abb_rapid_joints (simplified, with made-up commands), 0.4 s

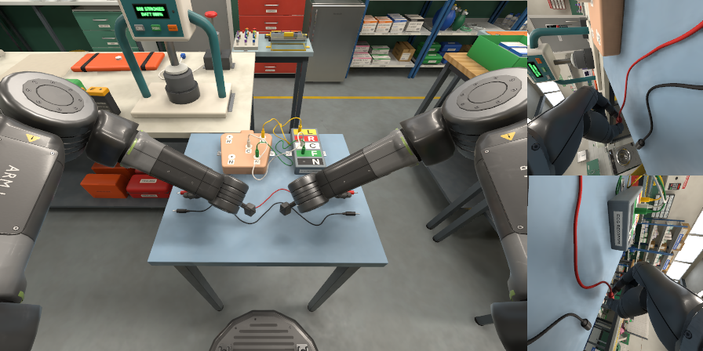R joints 99 19 -136 108 -134 97 -95, 454 -243 36, -2 -79 -61, 100 -2 -1, 0, tips 15 36 124, 16 58 126, 6 44 68, -10 40 60, -21 40 54. L joints 97 16 -133 107 47 -99 84, 454 220 36, -1 79 -61, -100 -1 0, 0, tips 15 -36 124, 16 -57 126, 7 -44 68, -10 -40 60, -21 -39 54. Torso joints 347. Base. Head 0 49. Camera 77 0 554, 64 0 -76, 0 -100 0
T_ROB_R: MoveAbsJ [98.8,18.5,-135.8,108.2,-133.7,97.0,-95.5], v10, fine, tool0;
T_ROB_R: g_MoveTo 0.0;
T_ROB_R: Set_thumb [15.0,36.4,124.2];
T_ROB_R: Set_index [15.7,57.6,126.2];
T_ROB_R: Set_middle [6.2,43.7,67.8];
T_ROB_R: Set_ring [-9.8,39.9,59.8];
T_ROB_R: Set_little [-21.1,40.1,54.1];
T_ROB_L: MoveAbsJ [97.4,16.1,-133.5,107.0,46.9,-99.1,84.4], v10, fine, tool0;
T_ROB_L: g_MoveTo 0.0;
T_ROB_L: Set_thumb [15.1,-35.9,124.0];
T_ROB_L: Set_index [16.2,-57.2,125.7];
T_ROB_L: Set_middle [6.5,-44.0,68.1];
T_ROB_L: Set_ring [-9.6,-39.7,60.2];
T_ROB_L: Set_little [-20.6,-39.1,54.1];
Set_torso [346.5];
Set_base [0.0,0.0,0.0];
Set_head [0.0,49.1];

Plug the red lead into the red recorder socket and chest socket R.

T_ROB_R: MoveAbsJ [110.0,30.0,-126.6,111.6,-126.8,85.7,-101.9], v300, fine, tool0;
T_ROB_R: Set_thumb [16.2,44.4,122.3];
T_ROB_R: Set_index [17.6,49.0,123.4];
T_ROB_R: Set_middle [6.2,44.7,64.9];
T_ROB_R: Set_ring [-9.7,42.7,57.3];
T_ROB_R: Set_little [-20.9,40.3,52.8];
T_ROB_L: MoveAbsJ [108.0,27.7,-123.7,110.9,52.9,-88.7,78.6], v300, fine, tool0;
T_ROB_L: Set_thumb [16.1,-41.9,122.1];
T_ROB_L: Set_index [17.4,-50.2,123.7];
T_ROB_L: Set_middle [6.5,-43.9,65.9];
T_ROB_L: Set_ring [-10.5,-41.9,57.8];
T_ROB_L: Set_little [-20.5,-40.1,52.6];
Set_torso [350.2];
Set_base [0.0,0.1,0.0];
Set_head [-0.1,49.0];
